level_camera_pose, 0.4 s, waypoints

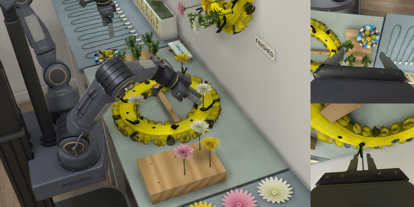R 61 1033 1351, 70 72 3, 0 -4 100, 26. L -293 902 1723, 0 100 0, -32 0 95, 110. Base. Camera 1136, -6 61 79, 99 10 0
R515758588570572503500496600026 L427725681500600500468500595110 B500500500

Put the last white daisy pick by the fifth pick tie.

R501747589570571502501497600026
